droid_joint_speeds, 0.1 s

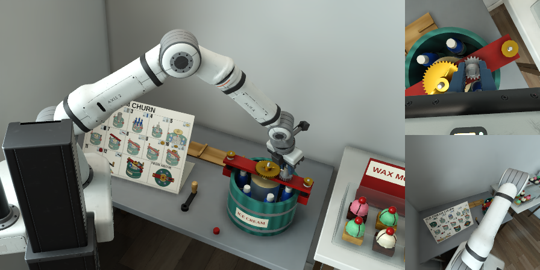R joints 95 49 84 26 30 -54, 42 -698 972, 18 -35 -92, -88 -48 0, 21. Torso joints 599. Base. Camera -898 -158 1852, 78 -20 -59, -21 -98 6

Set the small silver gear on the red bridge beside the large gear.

[0.00, -0.01, 0.03, 0.02, -0.02, -0.02, 0.69, 0.000, 0.000, 0.000, 0.00]
